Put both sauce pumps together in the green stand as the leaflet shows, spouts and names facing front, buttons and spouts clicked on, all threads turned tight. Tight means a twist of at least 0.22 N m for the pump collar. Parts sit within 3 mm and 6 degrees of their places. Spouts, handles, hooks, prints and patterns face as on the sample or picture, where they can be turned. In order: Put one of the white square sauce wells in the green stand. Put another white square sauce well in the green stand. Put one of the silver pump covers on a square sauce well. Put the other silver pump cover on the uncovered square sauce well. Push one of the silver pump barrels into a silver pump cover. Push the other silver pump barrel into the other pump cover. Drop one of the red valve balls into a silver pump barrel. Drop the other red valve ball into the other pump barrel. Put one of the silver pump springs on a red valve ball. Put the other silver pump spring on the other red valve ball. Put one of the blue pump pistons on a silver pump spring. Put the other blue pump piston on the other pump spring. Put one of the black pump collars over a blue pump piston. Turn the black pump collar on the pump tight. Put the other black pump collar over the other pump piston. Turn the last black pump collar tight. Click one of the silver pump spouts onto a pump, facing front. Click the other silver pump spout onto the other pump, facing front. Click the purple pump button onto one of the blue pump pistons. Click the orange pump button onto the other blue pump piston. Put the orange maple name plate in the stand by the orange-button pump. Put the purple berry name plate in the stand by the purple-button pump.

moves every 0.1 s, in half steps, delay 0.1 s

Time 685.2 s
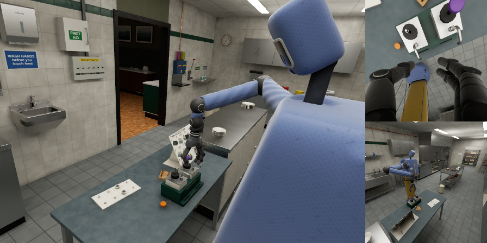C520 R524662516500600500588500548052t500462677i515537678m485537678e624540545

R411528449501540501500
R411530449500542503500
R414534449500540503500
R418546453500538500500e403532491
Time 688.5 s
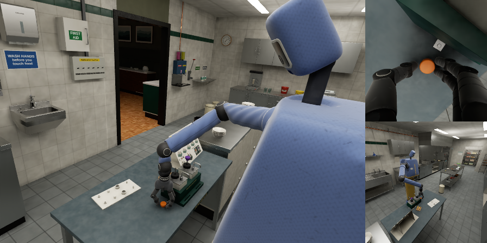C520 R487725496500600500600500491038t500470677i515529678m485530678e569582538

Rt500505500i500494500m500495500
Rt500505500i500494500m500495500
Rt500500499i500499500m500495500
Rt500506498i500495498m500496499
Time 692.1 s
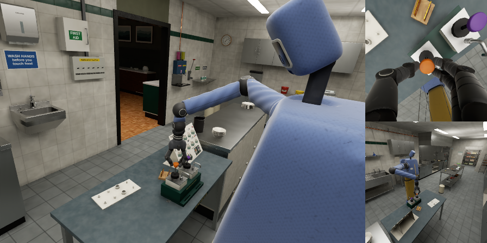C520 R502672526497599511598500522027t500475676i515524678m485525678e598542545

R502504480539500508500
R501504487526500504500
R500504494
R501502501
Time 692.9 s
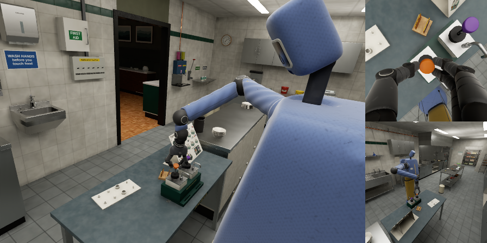C520 R502674525494596529598500522027t500475676i515524678m485525678e592543545

R500500500
R499500501490500499500
R497498506479500497500e529506504
R499498507473500494500
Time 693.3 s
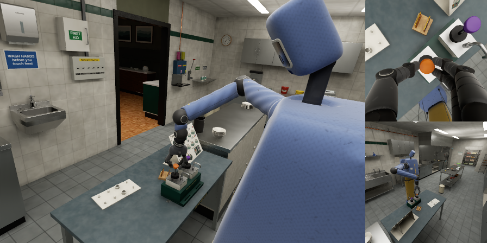C520 R502674525495597524598500521027t500475676i515524678m485525678e593543545

R499496504473498494500
R499498501473500494500i500488496m500488496
R497496500476500494500
R497496500486500498500
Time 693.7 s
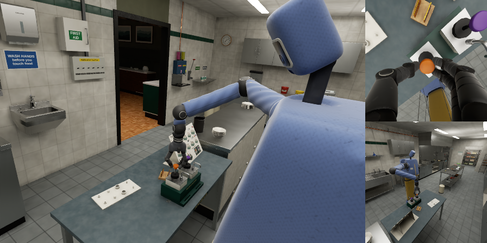C520 R502675526500600503598500522027t500475676i515524678m485525678e598545546

R499496499494500500500
hold
hold
hold
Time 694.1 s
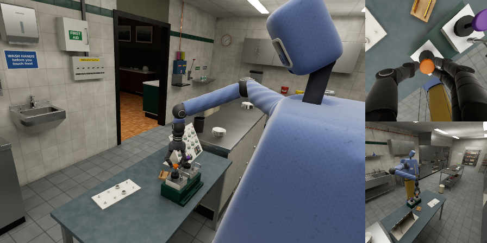C520 R502674527500600500598500522027t500475676i515524678m485525678e599545546

hold
R500506497t500526489i500480492m500480492
R501512496t500539479i500469486m500469486
R501516496t500542476i500466484m500466484
R501514496t500542476
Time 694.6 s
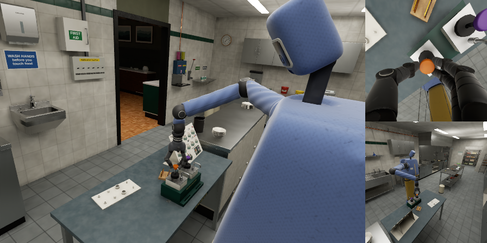C520 R502676527500600500598500522026t500475676i515523677m485524677e599546546

R501514496
Rt500541477
Rm500466485
hold
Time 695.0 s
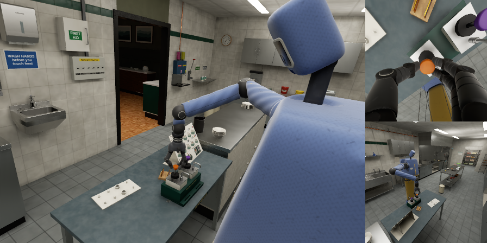C520 R502676526500600501598500522025t500476675i515523677m485524677e598546546

Rt500533484i500474490m500474490
R501508496500500500500t500512496i500491497m500491497
R501502496t500499500i500501500m500501500
R501500496t500498500i500501500m500501500
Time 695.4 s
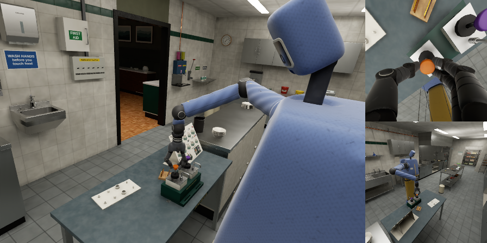C520 R502676527500600501598500522026t500476675i515523677m485525677e598546546

R501498496t500497500i500502500m500502500
R501496496t500497500i500503500m500503500
R501494496t500490500i500511500m500510500
Rt500491501i500510501
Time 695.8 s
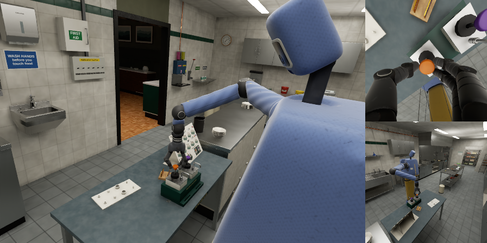C520 R502676527500600501598500522033t500472676i515526677m485528677e598546546

R501496496i500507501m500506501
hold
hold
hold
R500478497t500491500i500509500m500508500e501488499
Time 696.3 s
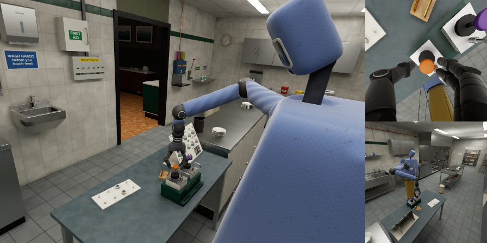C520 R502676526500600501598500522050t500463677i515536678m485536678e599546546

R501456499t500484500i500516500m500516500e507478498
R497430503497506500500e511466497
R493418510496516499500i500509500
R486434530490536499500t500497500
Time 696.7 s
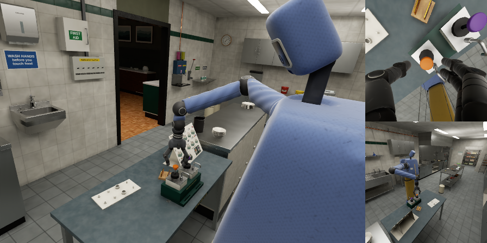C520 R502668527500600500598500520076t500450677i515548678m485549679e600541545

R477464549486554498500
R474502562483564501500
R474532562485568502500
R475546561485568505500
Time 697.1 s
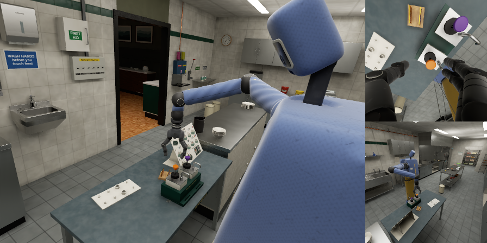C520 R497660536499600491599500486082t500447677i515552678m485552678e602541545

R475546558485568508500e514556505
R475546558486568509500e523554507
R476546559489568512500e527558506
R476546559491568513500
